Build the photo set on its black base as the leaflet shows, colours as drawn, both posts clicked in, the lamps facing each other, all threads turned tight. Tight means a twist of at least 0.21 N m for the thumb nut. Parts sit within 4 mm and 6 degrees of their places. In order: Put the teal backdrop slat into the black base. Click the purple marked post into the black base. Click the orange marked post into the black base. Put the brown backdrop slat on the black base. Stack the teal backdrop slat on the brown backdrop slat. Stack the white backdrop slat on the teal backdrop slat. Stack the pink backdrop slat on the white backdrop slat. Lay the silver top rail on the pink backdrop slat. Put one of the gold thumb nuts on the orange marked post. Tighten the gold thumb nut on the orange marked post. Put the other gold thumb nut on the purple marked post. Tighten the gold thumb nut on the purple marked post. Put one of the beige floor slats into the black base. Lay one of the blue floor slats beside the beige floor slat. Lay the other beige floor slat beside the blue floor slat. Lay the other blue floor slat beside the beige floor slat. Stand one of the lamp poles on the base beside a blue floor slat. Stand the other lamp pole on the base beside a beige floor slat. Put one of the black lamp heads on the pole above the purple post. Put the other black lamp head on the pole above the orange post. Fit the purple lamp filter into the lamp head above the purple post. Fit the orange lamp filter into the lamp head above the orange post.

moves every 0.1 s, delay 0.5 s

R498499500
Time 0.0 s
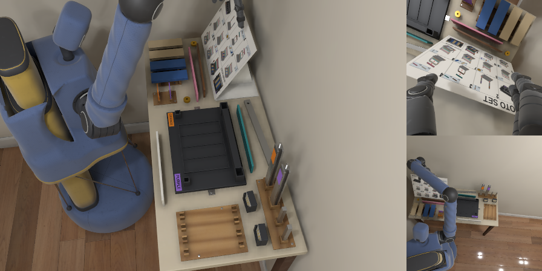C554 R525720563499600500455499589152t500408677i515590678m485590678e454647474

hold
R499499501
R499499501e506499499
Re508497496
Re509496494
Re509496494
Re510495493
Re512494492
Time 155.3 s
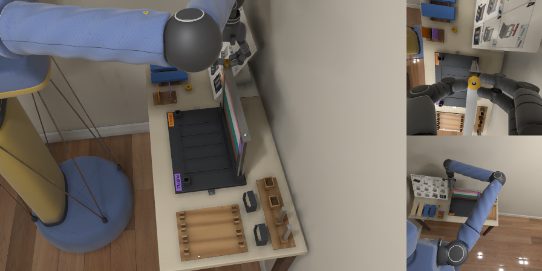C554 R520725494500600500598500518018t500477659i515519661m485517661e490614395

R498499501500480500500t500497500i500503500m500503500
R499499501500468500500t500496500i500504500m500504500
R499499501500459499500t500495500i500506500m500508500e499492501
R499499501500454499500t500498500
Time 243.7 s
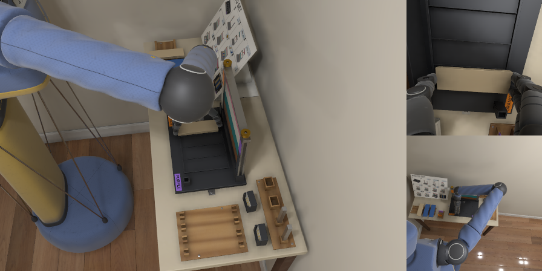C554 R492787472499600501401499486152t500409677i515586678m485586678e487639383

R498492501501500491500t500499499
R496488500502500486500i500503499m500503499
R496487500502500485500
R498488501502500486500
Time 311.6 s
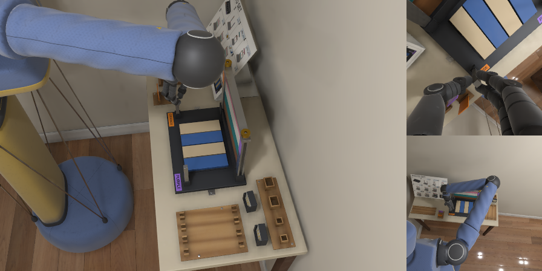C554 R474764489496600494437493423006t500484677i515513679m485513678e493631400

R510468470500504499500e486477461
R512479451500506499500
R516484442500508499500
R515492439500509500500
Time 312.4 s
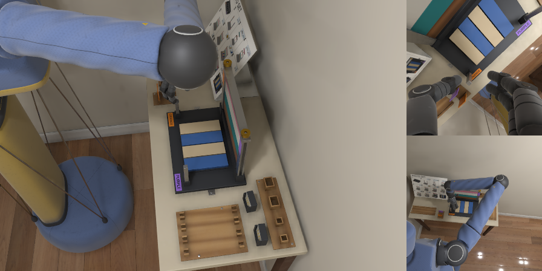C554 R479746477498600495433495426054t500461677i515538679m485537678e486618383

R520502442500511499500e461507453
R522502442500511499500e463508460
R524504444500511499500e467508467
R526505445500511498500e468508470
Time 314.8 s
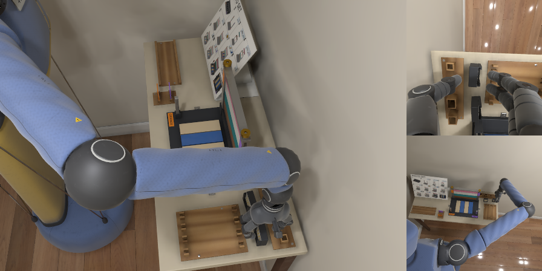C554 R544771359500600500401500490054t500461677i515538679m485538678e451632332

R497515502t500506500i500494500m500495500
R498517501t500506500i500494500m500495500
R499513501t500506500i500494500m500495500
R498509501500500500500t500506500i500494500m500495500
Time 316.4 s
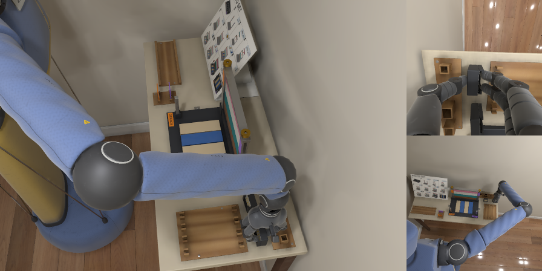C554 R543781360500600500400500491024t500477676i515522678m485525678e454636334

R487466512500511500500e492487492
R479460519500516500500
R472460524500521501500
R469463527500523501500
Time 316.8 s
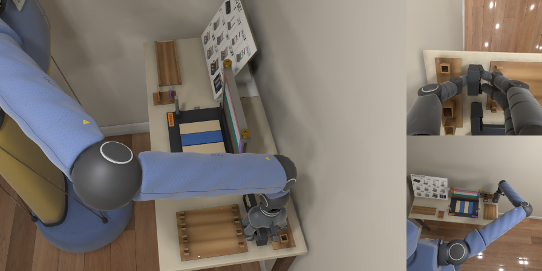C554 R543779360500600500400500491024t500478676i515522677m485526678e453636334

R468465529500525501500
R466467530500526501500
R467470530500526501500e491495494
R466472531501527501500e492492495
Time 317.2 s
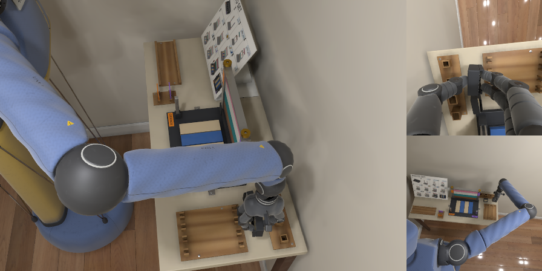C554 R538766364501600500400501507024t500478676i515522677m485526678e447630328

R464474532501528502500e492495494
R462475532501528502500e493498495
R461479533500527502500e497499498
R461483534500526501500e498498498
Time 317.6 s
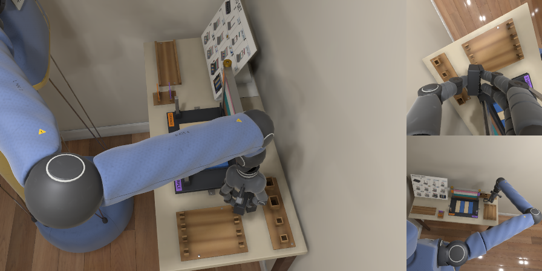C554 R525752376501600499409501542024t500478676i515522677m485526678e439628322

R459489536501525501500e500500501
R458495535501524501500e502501502
R460506532501521502500e504505502
R466514528501517502500e507507504
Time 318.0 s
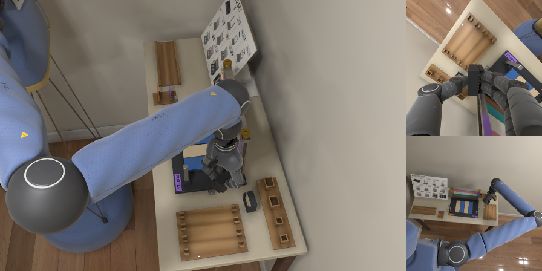C554 R510740389501600500434501575024t500478676i515522677m485526678e435625319

R476520519501513501500e506508505
R487519510500508501500
R494509505501504500500i500488496m500482494
R497501502501501500500
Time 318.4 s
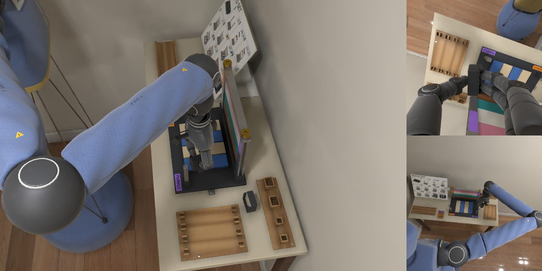C554 R493736404501600499467501594024t500478676i515522677m485526678e435624319

hold
hold
R500499501
R500500499501500499500
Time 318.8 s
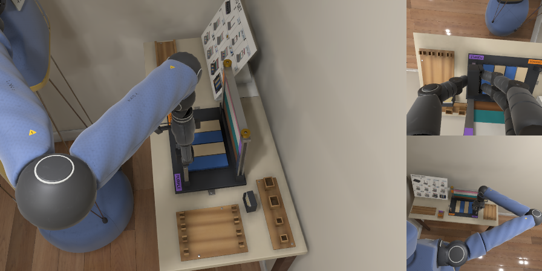C554 R483744412500600499486501599024t500478676i515522677m485526678e438627321

R500501497502500498500
R499502497502500498500
R499503499
R499504501501500500500
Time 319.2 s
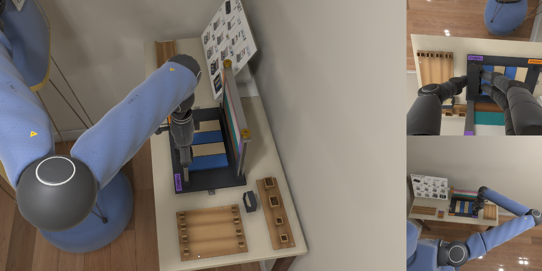C554 R482744412500600500487500599024t500478676i515522677m485526678e438627321

R499503502
R499502502
R498502501
R498502500
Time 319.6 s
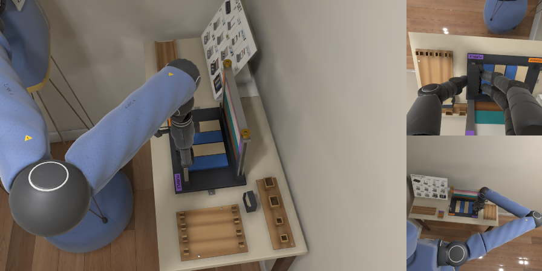C554 R483745411502600502487498599024t500478676i515522677m485526678e435628319

R499502500
R499502501
R499503501
R499504501
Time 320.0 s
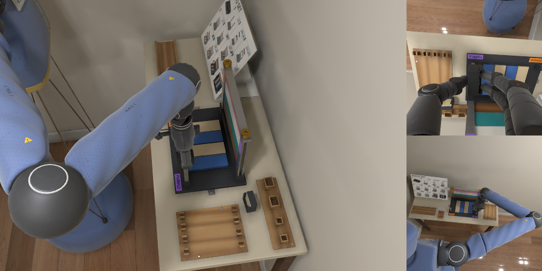C554 R483747411502600503487497599024t500478676i515522677m485526678e435629319

R498504501
R498504501
R499503501
R499502501
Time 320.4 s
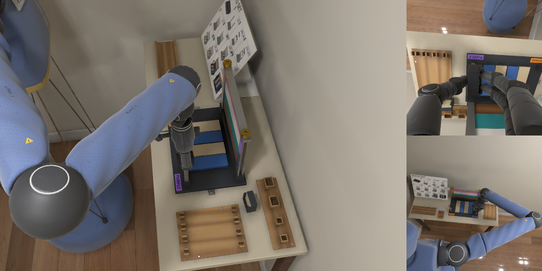C554 R483749411502600503487497599024t500478676i515522677m485526678e435630319

hold
R499500501
hold
R499498501
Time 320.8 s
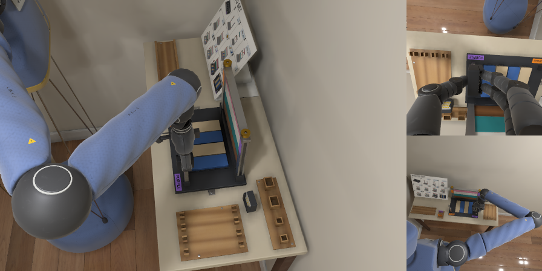C554 R483752411502600503487497599024t500478676i515522677m485526678e435631319

hold
hold
hold
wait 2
R498498501t500516494i500489497m500483494
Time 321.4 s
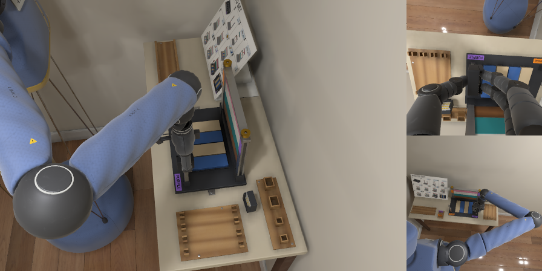C554 R483753411502600503487497599024t500478676i515522677m485526678e436631319

Rt500507498i500495499m500492498
Rt500499500i500501500m500501500
Rt500498500i500501500m500502500
Rt500498500i500503500m500503500
R499496501t500497500i500504500m500504500
R498487501t500489500i500511500m500509500
R499477500t500482500i500518500m500516500
R506470497t500477500i500522500m500520500
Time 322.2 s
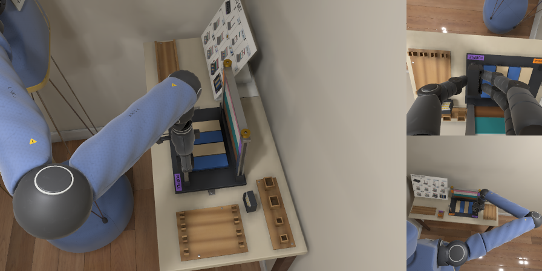C554 R483753411502600503487497599026t500476676i515523678m485526678e435631319

R515469491499499501500m500514500
R530476480
R543488470499499501500e500495501
R548501466499498501500e505497504
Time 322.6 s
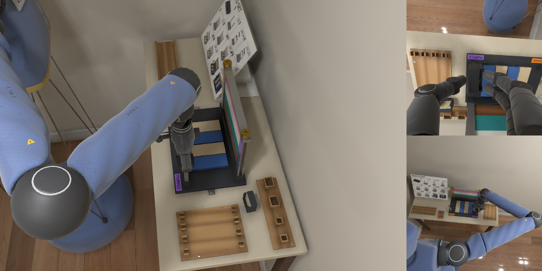C554 R483749411502600503487497599040t500469677i515530678m485534678e435630319

R550511467499498500500e510501507
R549522471498498500500e517505511
R548528477498498499500e523506516
R548534486499498499500e528509520
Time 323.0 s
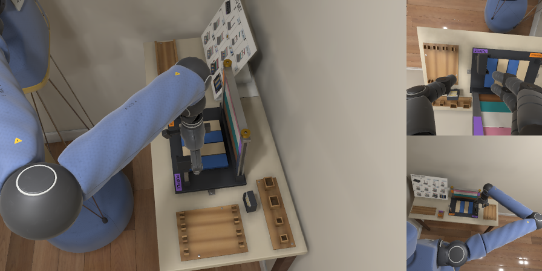C554 R493739404501600503486497599077t500449676i515549678m485550678e433627318

R545538493499498499500e532512525
R539542500498498499500
R532541504
R520534505
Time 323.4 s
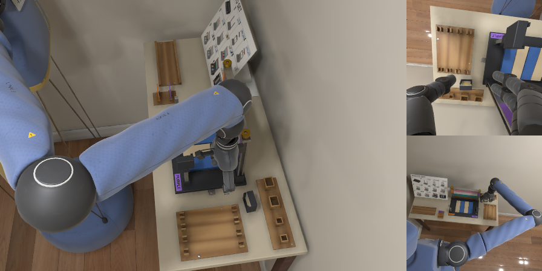C554 R515745390499600502483498599078t500449676i515549678m485550678e437627321

R508525504
R501512503500499498500
R499502501
hold
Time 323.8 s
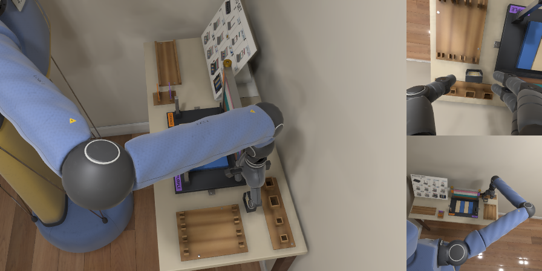C554 R534763388497600501480498598078t500449676i515549678m485550678e451631332

hold
R498504502499501499500t500504500i500496500m500496500
R498508503t500505500i500495500m500495500
R498511502499500499500t500505500i500495500e504503505
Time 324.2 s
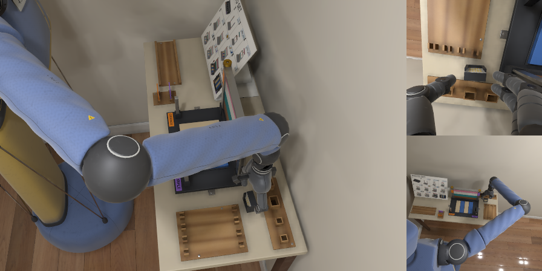C554 R539772388498600501480499598078t500449676i515549678m485550678e457636337

R498511501t500505500i500495500m500495500
R498509501t500505500i500495500m500495500
R499506501t500505500i500495500m500495500
R499502501t500505500i500495500m500495500
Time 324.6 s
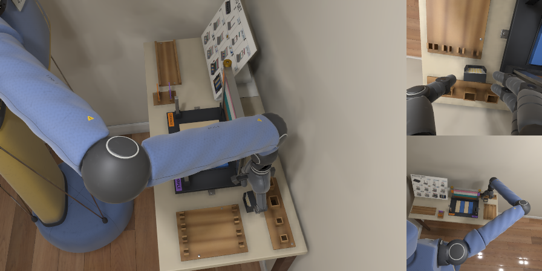C554 R538773389499600500480500598075t500450676i515548678m485548678e457637337

Rt500505500i500495500m500494500
Rt500505500i500495500m500494500
Rt500505500i500495500m500494500
Rt500499500i500500499m500499500
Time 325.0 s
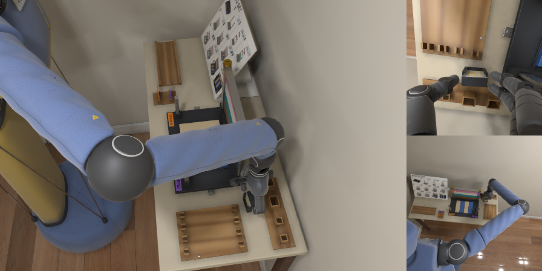C554 R538778389500600499480500598063t500457677i515542678m485543678e458638339

Rt500507499i500495499m500494499
Rt500515496i500489497m500489497
Rt500522494i500485497m500484496
R498495501t500520494i500485497
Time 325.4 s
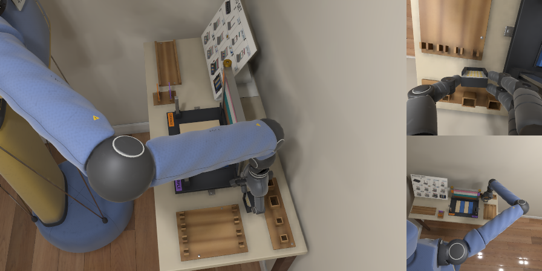C554 R538779389500600500480500598053t500462677i515537678m485537679e458639339

R498490501t500520495i500484497m500484496
R498481501500499500500
R497471500500497500500
R491457499500493500500
R483447499500490500500e483479484
R475442499500488500500e478477480
